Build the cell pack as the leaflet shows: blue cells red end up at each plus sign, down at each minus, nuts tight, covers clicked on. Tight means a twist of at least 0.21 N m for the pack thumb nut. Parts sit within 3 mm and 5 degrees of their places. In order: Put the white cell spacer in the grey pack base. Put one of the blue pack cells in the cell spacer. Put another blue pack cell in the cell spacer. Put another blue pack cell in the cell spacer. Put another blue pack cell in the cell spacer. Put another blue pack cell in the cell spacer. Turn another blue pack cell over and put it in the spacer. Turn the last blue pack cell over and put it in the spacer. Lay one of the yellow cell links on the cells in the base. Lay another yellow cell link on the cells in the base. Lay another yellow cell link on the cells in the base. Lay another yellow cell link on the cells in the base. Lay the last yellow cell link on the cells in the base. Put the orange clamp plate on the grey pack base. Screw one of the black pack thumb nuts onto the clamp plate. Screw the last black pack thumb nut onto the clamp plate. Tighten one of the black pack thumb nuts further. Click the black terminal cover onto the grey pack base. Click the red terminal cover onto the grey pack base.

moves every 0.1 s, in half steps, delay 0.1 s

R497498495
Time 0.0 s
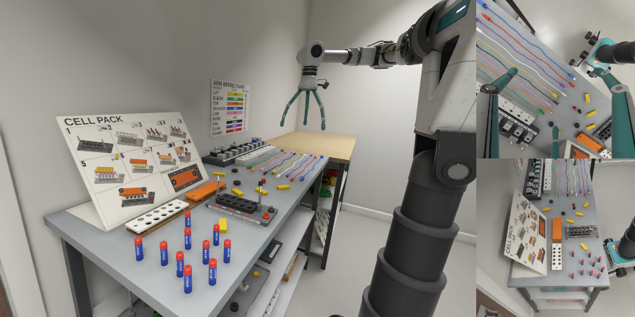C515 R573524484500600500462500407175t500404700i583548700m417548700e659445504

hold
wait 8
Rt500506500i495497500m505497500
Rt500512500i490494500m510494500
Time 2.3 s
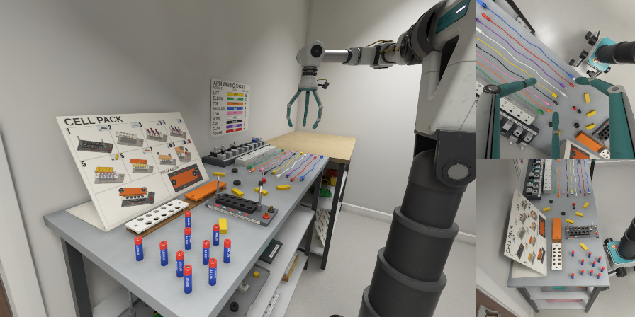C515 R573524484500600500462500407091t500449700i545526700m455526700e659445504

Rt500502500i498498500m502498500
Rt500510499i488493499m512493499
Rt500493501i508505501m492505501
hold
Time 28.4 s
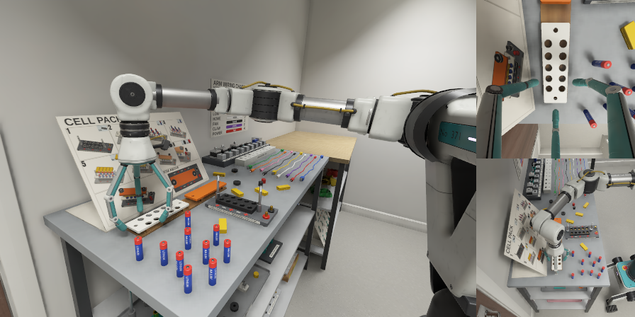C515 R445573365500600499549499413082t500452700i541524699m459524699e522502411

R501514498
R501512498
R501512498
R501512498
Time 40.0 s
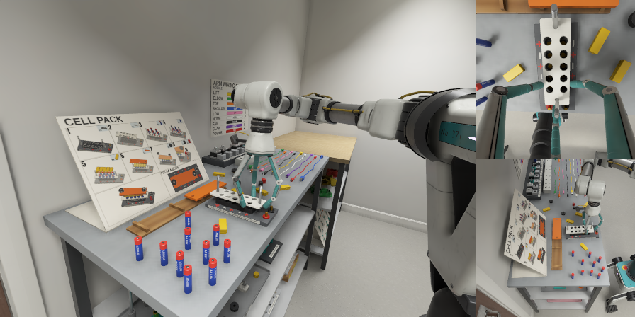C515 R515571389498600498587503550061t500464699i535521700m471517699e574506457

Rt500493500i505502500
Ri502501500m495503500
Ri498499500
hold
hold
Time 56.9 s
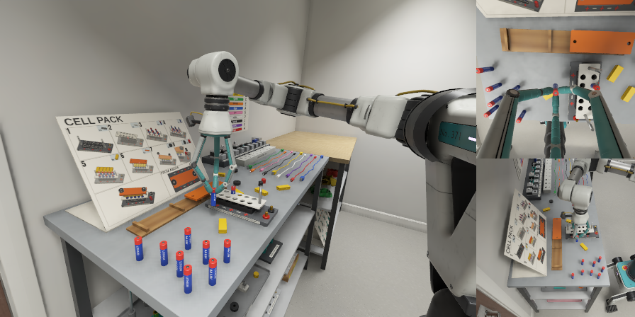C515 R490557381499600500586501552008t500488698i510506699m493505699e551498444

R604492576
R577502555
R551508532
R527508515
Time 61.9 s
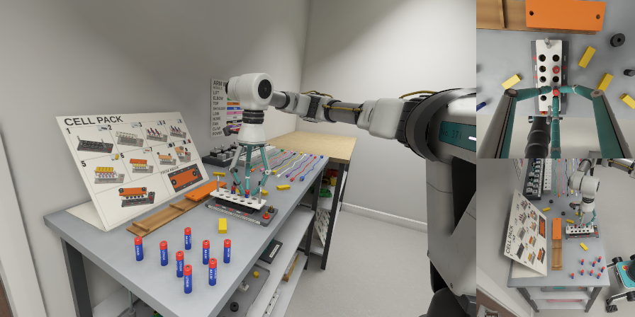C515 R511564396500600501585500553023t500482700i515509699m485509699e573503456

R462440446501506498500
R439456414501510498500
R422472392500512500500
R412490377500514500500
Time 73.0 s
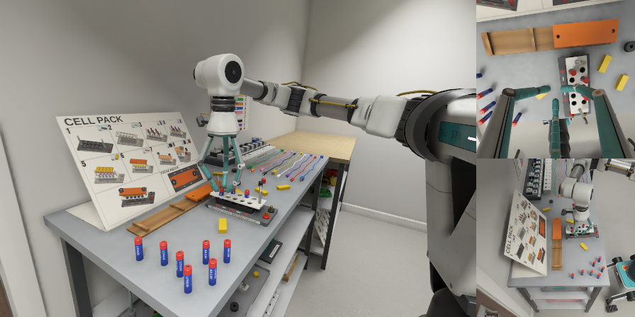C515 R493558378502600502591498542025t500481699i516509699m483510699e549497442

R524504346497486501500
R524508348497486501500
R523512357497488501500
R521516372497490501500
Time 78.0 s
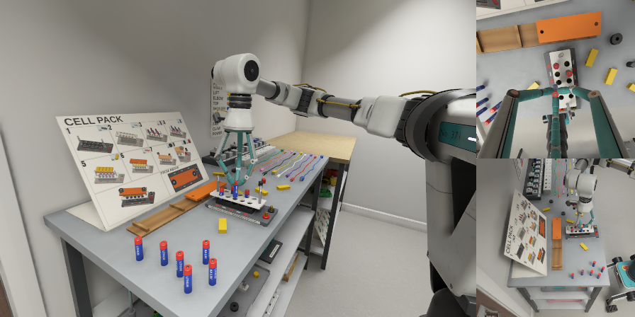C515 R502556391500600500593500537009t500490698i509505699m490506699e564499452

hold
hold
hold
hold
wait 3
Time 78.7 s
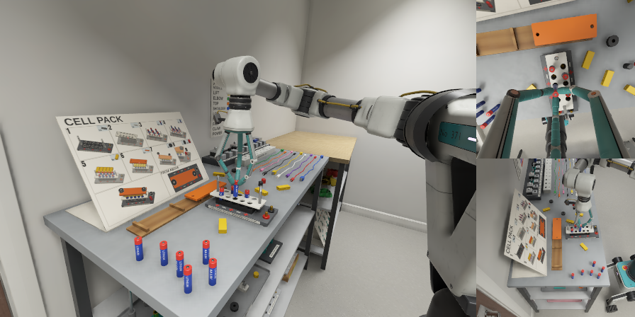C515 R502557393500600500593500537009t500490698i509505699m490506699e565499452

R499498497501500498500
R499500497501500496500
R497502497
R499504497499500496500
R501506498
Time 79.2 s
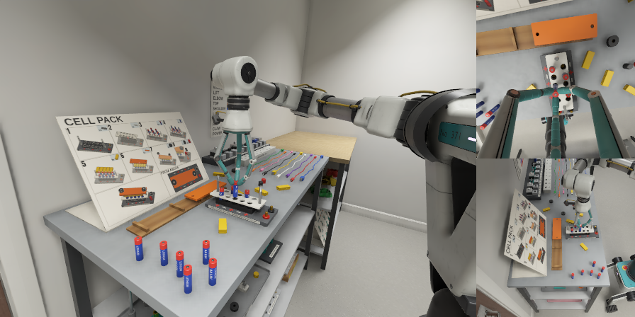C515 R501558393502600501593498537009t500490698i509505699m490506699e564499452

R501508498
R501510498i483492493m517491493
R501512498
R501512496
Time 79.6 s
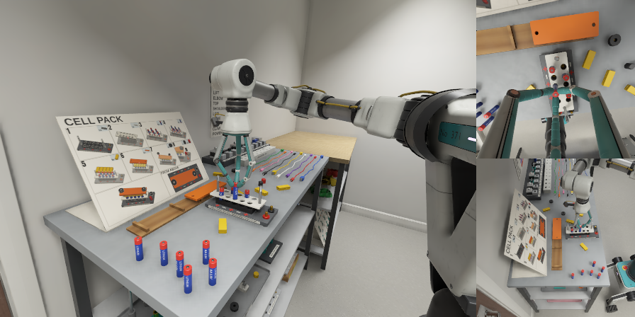C515 R501559393503600500593497537009t500490698i509505699m490506699e563500452

R501512496e504500501
R501512496
R501510498
R503512499
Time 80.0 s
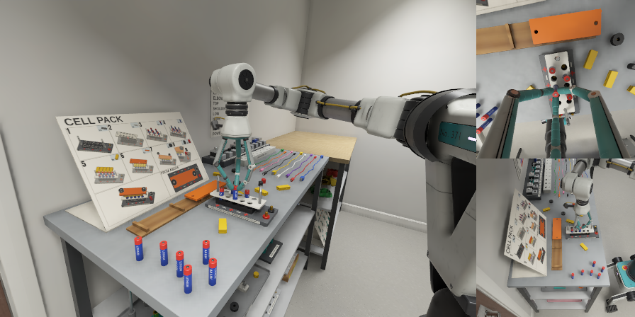C515 R501561393503600500593497537009t500490698i509506699m490506699e564500452

R501512498
R501512496
R501510496
R501512496
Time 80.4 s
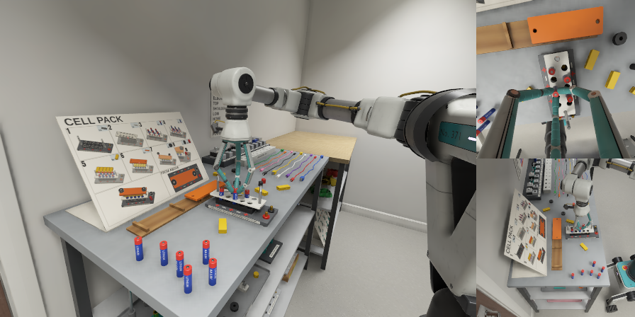C515 R501564393503600500593497537009t500490698i509506699m490506699e564501452

hold
hold
hold
hold
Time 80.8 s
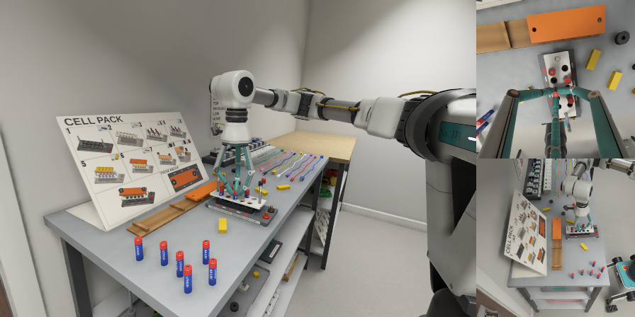C515 R501565393503600500593497537009t500490698i509506699m490506699e564502452

R501500498t500508498i487494495m513494495
Rt500503499i496498498m505498498
Rt500499500i501500500m499500500
Rt500499500i501500500m499500500
Rt500498500i501501500m499501500
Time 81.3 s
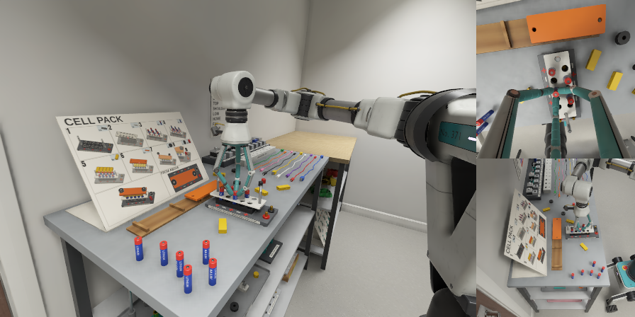C515 R501566393503600500593497537012t500488699i510506699m488507699e564502452

Ri501501500m499501500
hold
Rt500499500i502501500
Rt500498500i502501500m499500500
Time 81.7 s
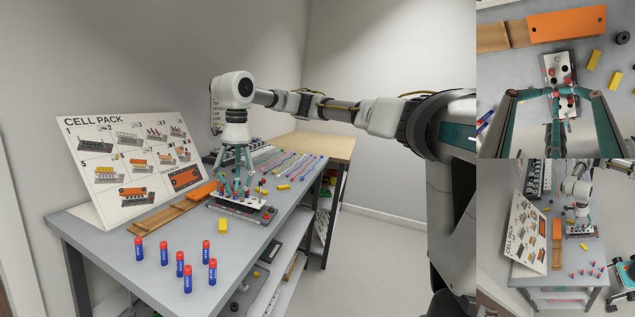C515 R501566393503600500593497537015t500487699i511507699m487508699e564502452

Ri502501500
Rt500498500
Rt500499501
Rt500499501
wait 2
R500478492t500497500i503501500m497502500
R498460480
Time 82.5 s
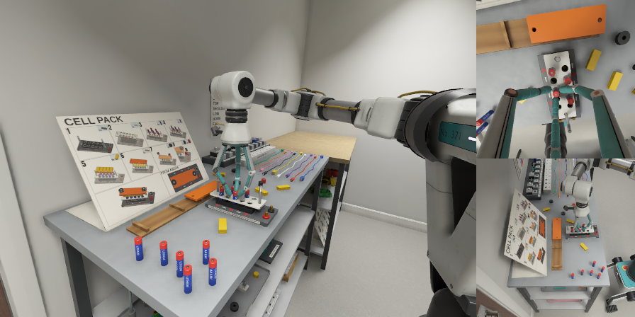C515 R501565393503600500593497537021t500483700i514509699m486508699e564502452

R490450445
R479456406
R469472369501500503500
R462486344
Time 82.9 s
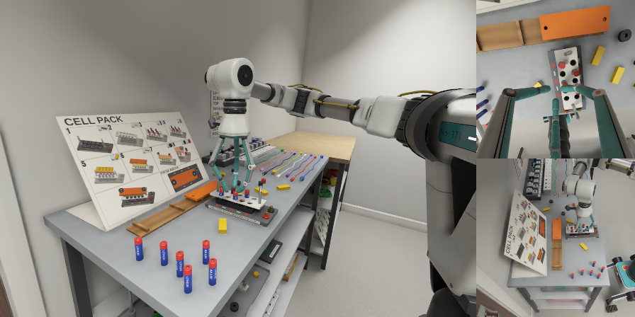C515 R498558381502600500593498536025t500481700i516509699m484510699e554498446

R461498333e387486406
R460504331
R462512338499500502500
R466518351499500504500
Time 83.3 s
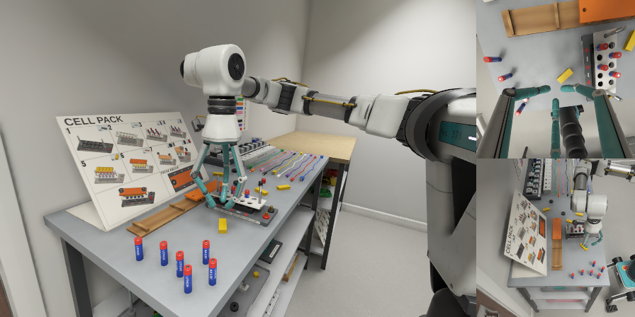C515 R492559358502600501593498537025t500481700i516509699m484510699e540496434

R475522385
R484522422
hold
R499508483
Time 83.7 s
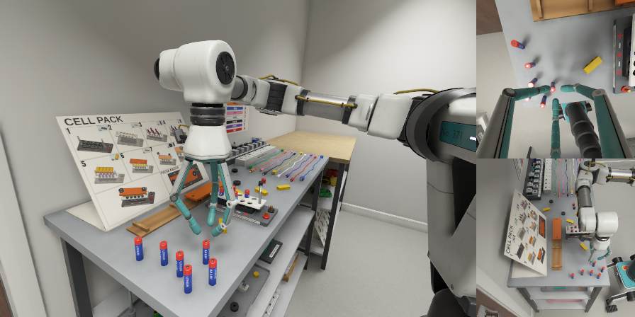C515 R488562340501600501593499537025t500481700i516509699m484510699e527497418

hold
hold
hold
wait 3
R499512497
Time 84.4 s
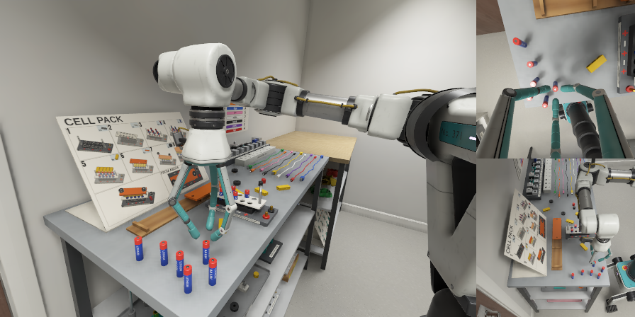C515 R488563339500600500593500537025t500481700i516509699m484510699e527498418

R499524497
R499534497
R501534498
R501524496
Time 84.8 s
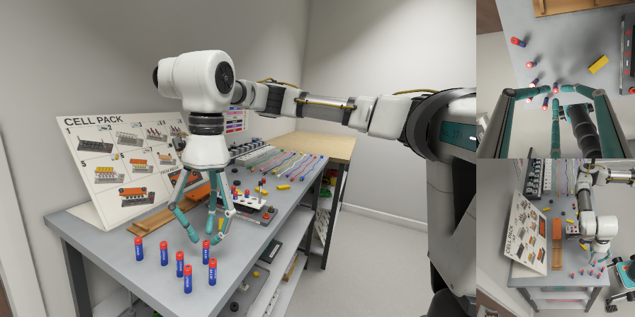C515 R487567339501600500593499537025t500481700i516509699m484510699e526500418

hold
hold
hold
hold
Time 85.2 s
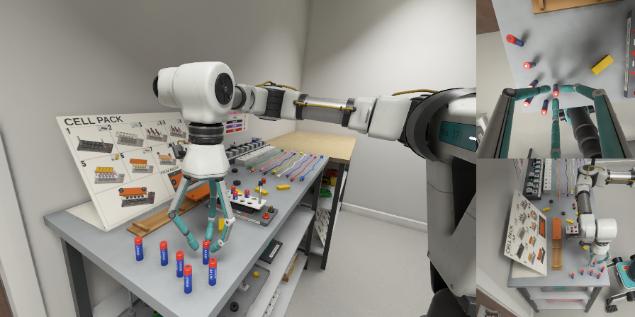C515 R488569339500600500593500537025t500481700i516509699m484510699e526501418

Rt500505500i496498500m504498500
hold
Rt500505500i496498500m504498500
Rt500505500i496498500m504498500
Rt500505500i496498500m503498500
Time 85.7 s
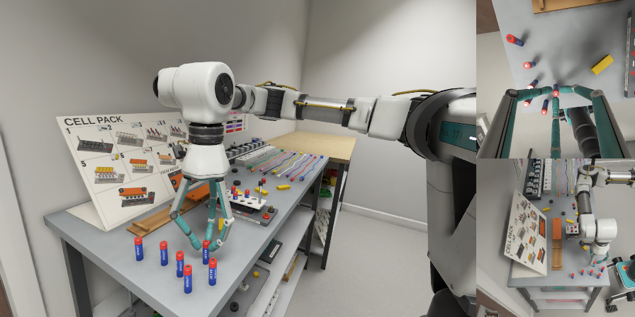C515 R488569339500600500593500537016t500486700i513507699m487508699e526501418

Rt500505500i496498500m503498500
Rt500503499i497498499m503498499
Rt500508497i490494496m510494496
Rt500513495i484490493m516490493
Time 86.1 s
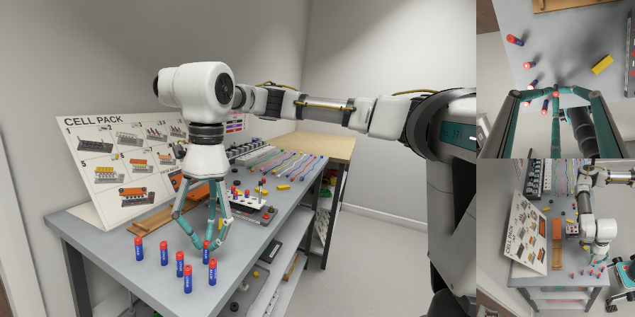C515 R488569339500600500593500537011t500489700i510507700m489507700e526501418

Rt500513494i483489492m517490492
hold
Rt500512495
hold
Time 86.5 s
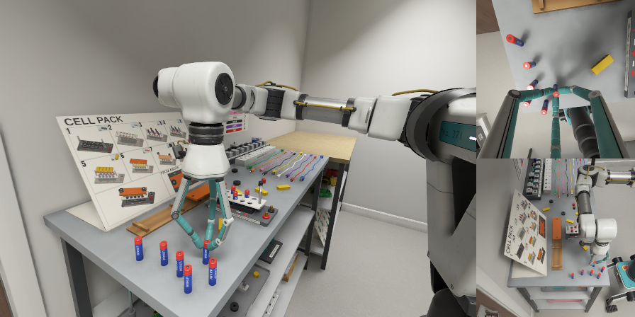C515 R488569339500600500593500537009t500491699i510506699m490506699e526501418

hold
R505490506
R511480518
R523470541499502502500
R537468564
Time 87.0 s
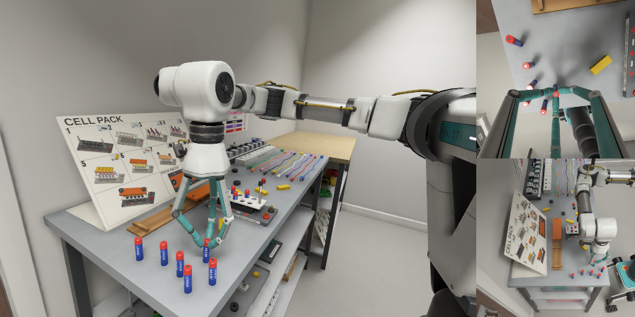C515 R488568340500600500593500537009t500490699i510506699m490506699e527501419

R548466590
R557466608
R562464618
R565464621e607490596
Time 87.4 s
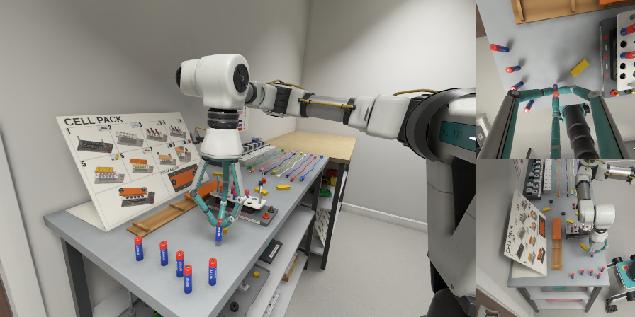C515 R495563355499600500593501536009t500490699i510506699m490506699e540499435

R567468621e616490592
R564470618
R559476608
R551482593t500512496i483490492m517492493
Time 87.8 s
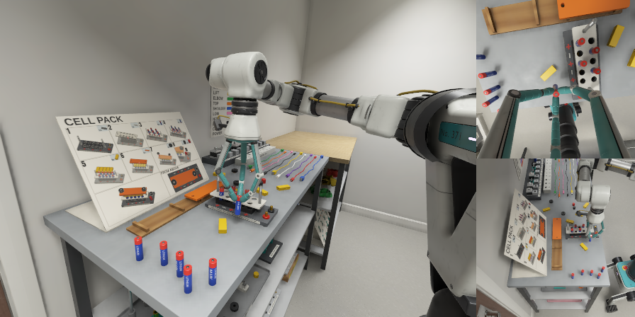C515 R505558373499600499593501536009t500490699i510506699m490506699e554497446

R536494566
R526502539
R513504519
hold
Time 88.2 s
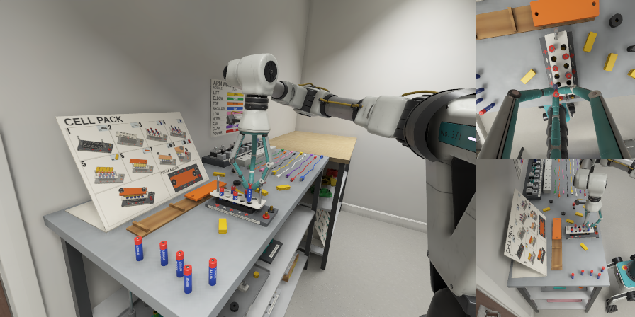C515 R512557386499600499593501536009t500490699i510506699m491506699e568499454

hold
hold
hold
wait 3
R499500496501500498500
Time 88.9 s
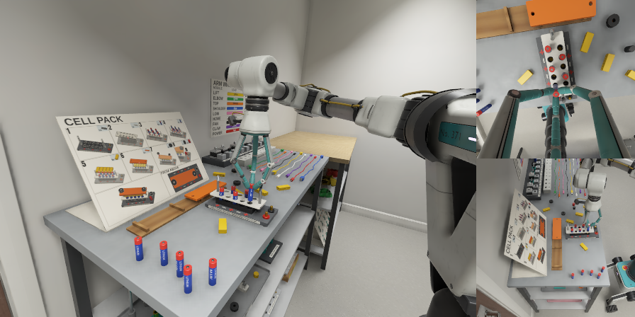C515 R512557387500600500593500536009t500490699i510506699m491506699e568499454

R499500496501498496500
R497502495504498495500
R495502496504498493500
R497502497
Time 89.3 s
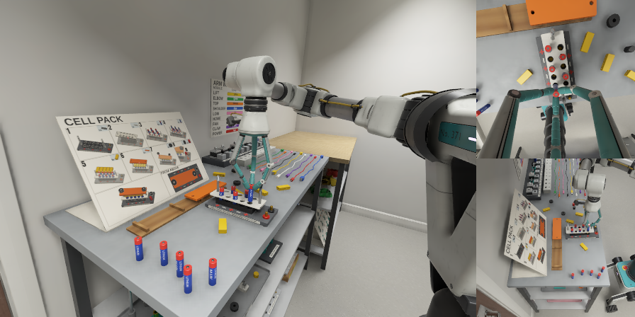C515 R512558387502600501593498537009t500490699i510506699m491506699e566499453

R497506497501500496500
R501508496
R501512496
R501512496
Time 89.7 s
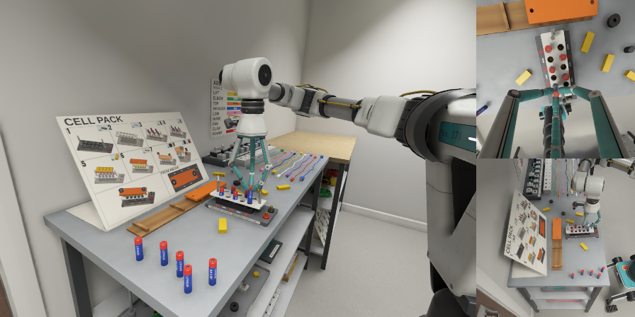C515 R512559387504600502593496537009t500490699i510506699m491506699e565499452

R501512498
R501512498
R501512498
R501512496
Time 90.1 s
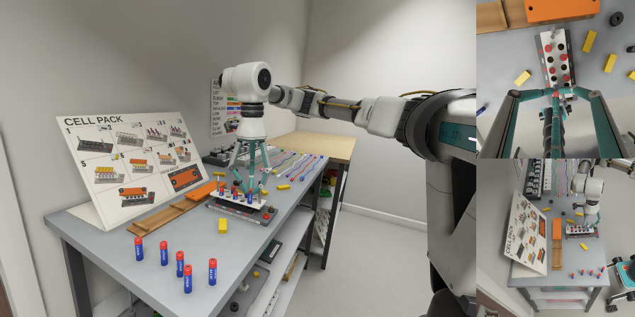C515 R512562387504600502593496537009t500490699i510506699m491506699e565500453

R501512496
R501512496
R503512499
R503512499
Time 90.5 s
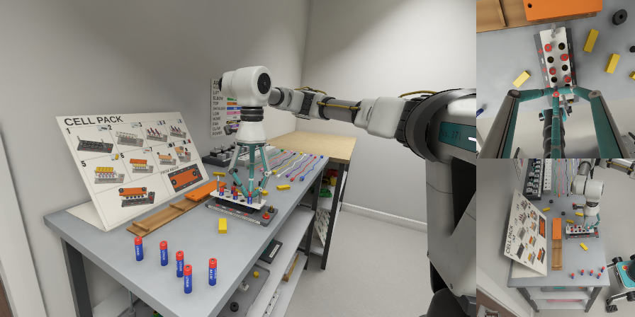C515 R512564387504600502593496537009t500490699i510506699m491506699e565501453

R501512498
R501508498t500511497i482490492
hold
R501500496
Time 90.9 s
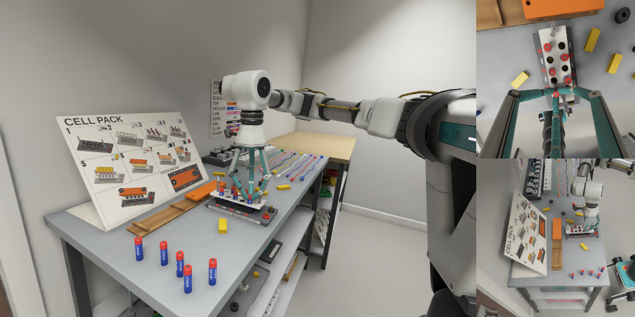C515 R512566387504600502593496537009t500490699i510506699m491506699e565502453

hold
hold
Rt500506498i491495496m509496497
Rt500500499i500500501m500500501
Rt500499500i501500500m499500500
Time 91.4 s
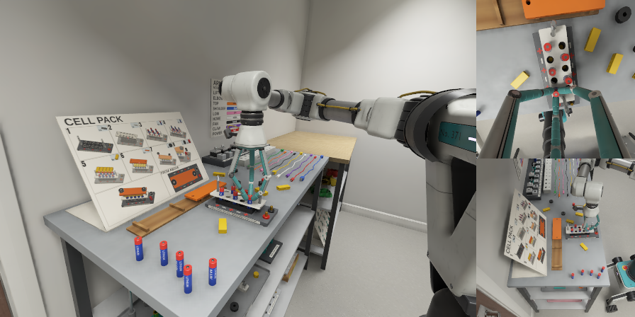C515 R512566387504600502593496537010t500490699i510507699m490506699e565502453

R501498498t500498500i501501499m499501499
Rt500498500i501501499m499501499
Rt500497500i502501500m498501500
Rm498501500
